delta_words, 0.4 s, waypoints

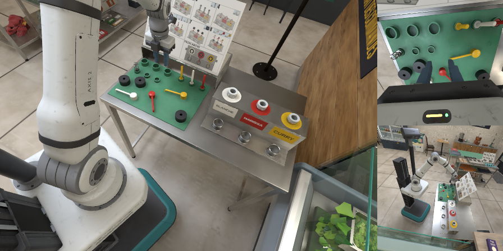R -73 543 656, 1 100 0, 89 -1 -46, 36. Base. Camera 687, 7 85 52, 100 -9 0

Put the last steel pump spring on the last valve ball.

R left 131 down 49 away 70 tipaway 0 B500500500
